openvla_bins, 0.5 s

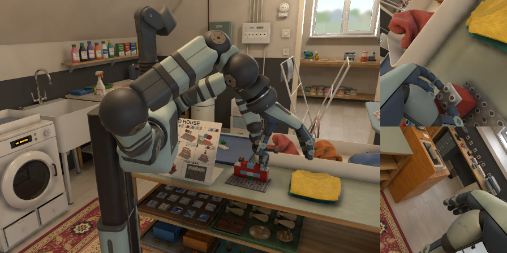R 202 55 648, 2 95 31, 99 2 -12, 81, tips 13 -10 103, 18 89 104, 3 90 105, -11 90 102. L 347 201 1393, 2 98 18, -46 17 -87, 20, tips 14 -16 91, 14 -59 91, 5 -38 53, -9 -36 47. Base. Camera 701, -2 -95 -31

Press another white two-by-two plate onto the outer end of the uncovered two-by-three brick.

128 128 128 128 128 128 255 128 128 128 128 128 128 128 128 128 128 128 128 118 121 110 151 133 128 92 127 132 127 127 122 128 128 129 135 129 130 133 128 128 128
